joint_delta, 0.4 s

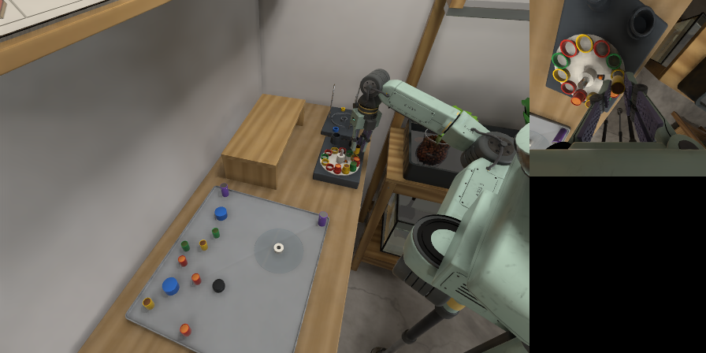R joints 95 103 -78 92 -76 101 38, 583 -386 114, 0 0 -100, -62 -79 0, 20. Torso joints 618. Base. Camera 295 427 762, 49 -51 -71, -74 -67 -3

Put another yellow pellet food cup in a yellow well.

R503486487513487486504495
